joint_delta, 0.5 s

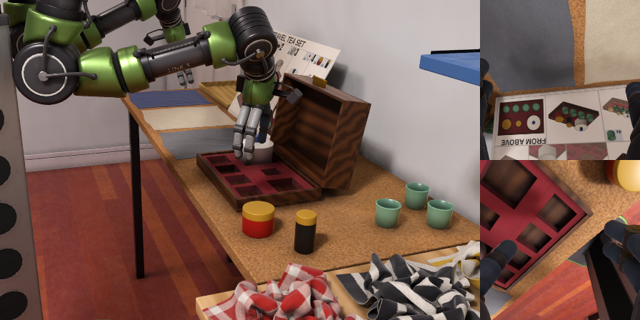R joints 27 -23 129 36 -86 126, 339 -271 914, -3 6 -100, -84 -54 -1, 84, tips 0 -51 145, 12 50 147, -12 50 147. L joints -7 -9 123 -31 -85 -113, 469 218 953, 22 -13 -97, 50 87 0, 126, tips 0 75 145, 12 -74 147, -12 -74 147. Torso joints 696. Base. Camera -286 -1079 1263, 55 75 -35, 81 -58 3

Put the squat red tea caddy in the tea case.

R604489501524447386501t500500500i500501500m500500500
